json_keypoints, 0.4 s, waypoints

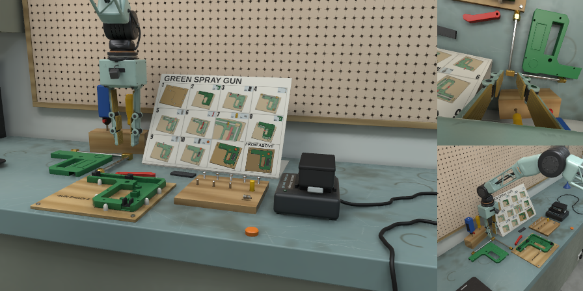R 1038 200 73, 0 0 -100, -1 100 0, 40. Camera -65 -394 349, 94 25 -24, 26 -97 1
{"arm": {"points": [1037.5, 200.0, 192.7, 1038.0, 169.8, 72.7, 1037.5, 230.2, 72.7]}}

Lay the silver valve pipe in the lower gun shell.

{"arm": {"points": [1035.4, 199.8, 160.3, 1036.1, 171.6, 40.3, 1035.6, 228.0, 40.3]}}
